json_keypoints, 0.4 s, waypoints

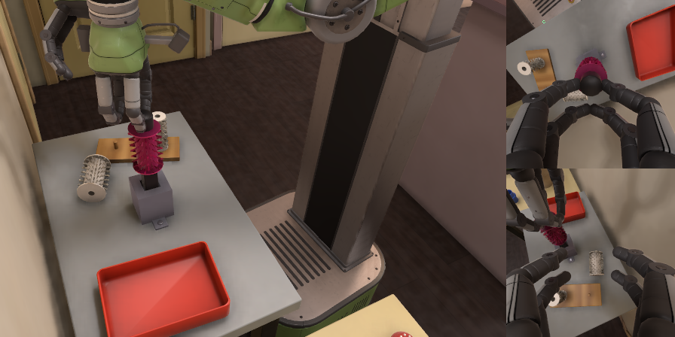R 529 -70 221, 31 59 -74, 88 -47 0, 59, tips 18 -38 147, 18 37 146, -18 37 146, -18 -37 146. L 513 56 205, 0 0 -100, 55 83 0, 23, tips 18 19 146, 18 -19 146, -18 -6 142, -18 6 142. Base. Camera 682 576 591, -46 -58 -67, -82 56 7
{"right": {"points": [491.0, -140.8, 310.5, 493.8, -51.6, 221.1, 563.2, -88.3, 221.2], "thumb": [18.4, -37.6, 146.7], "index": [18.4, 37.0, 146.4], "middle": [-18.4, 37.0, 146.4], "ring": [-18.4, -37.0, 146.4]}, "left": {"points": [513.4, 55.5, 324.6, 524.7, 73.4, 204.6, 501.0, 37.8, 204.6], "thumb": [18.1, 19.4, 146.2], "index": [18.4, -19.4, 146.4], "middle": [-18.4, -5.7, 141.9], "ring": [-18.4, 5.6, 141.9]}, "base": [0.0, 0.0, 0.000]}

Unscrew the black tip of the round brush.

{"right": {"points": [491.0, -140.6, 310.5, 493.8, -51.4, 221.2, 563.2, -88.0, 221.2], "thumb": [18.4, -37.0, 146.8], "index": [18.4, 37.1, 146.4], "middle": [-18.4, 37.1, 146.4], "ring": [-18.4, -37.1, 146.4]}, "left": {"points": [514.5, 72.9, 324.9, 508.5, 85.3, 204.9, 519.4, 59.6, 205.0], "thumb": [18.3, 2.2, 138.6], "index": [18.4, 6.1, 136.1], "middle": [-18.4, 4.4, 137.1], "ring": [-18.4, -4.5, 137.1]}, "base": [-0.1, -0.1, 0.000]}
